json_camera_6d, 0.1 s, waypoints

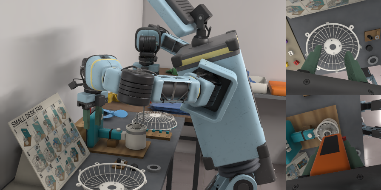R 9 -19 1842, -5 96 27, 98 10 -17, 42. L -182 104 1514, -5 96 26, 60 -18 78, 48. Base. Camera 734, 5 -96 -26
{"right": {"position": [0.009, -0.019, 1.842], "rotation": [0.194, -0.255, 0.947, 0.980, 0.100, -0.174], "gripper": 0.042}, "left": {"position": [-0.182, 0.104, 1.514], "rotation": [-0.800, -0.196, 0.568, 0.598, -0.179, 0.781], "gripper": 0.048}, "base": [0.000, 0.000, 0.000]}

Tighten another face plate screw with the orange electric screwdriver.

{"right": {"position": [0.004, -0.019, 1.851], "rotation": [0.193, -0.251, 0.948, 0.980, 0.099, -0.174], "gripper": 0.025}, "left": {"position": [-0.182, 0.105, 1.514], "rotation": [-0.802, -0.194, 0.565, 0.595, -0.177, 0.784], "gripper": 0.048}, "base": [0.000, 0.000, 0.000]}
